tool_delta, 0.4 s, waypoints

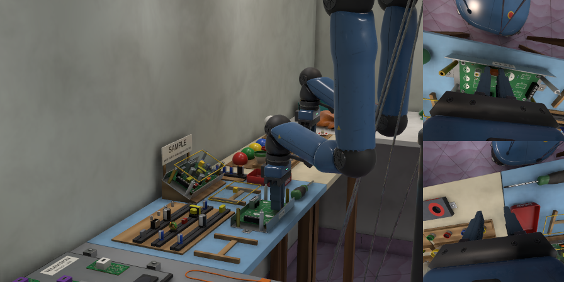R 323 531 2062, 0 100 0, -42 0 -91, 45. L 183 615 1706, 0 100 0, -42 0 -91, 17. Base. Camera 650, 0 24 97, 100 1 0

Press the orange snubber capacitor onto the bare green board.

R500500500 L500501499500500500483 B500500500
